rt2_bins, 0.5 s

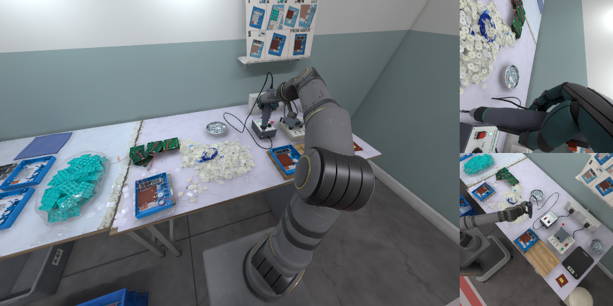R 532 -189 253, 48 -35 -80, 64 77 5, 30, tips 11 16 104, 20 59 105, 6 59 105. Base. Head -17 45. Camera 17 134 574, 68 -21 -71, -29 -96 0

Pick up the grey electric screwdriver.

0 66 70 121 129 140 128 207 129 128 129 128 128 128 128 129 129 128 128 128 128 128
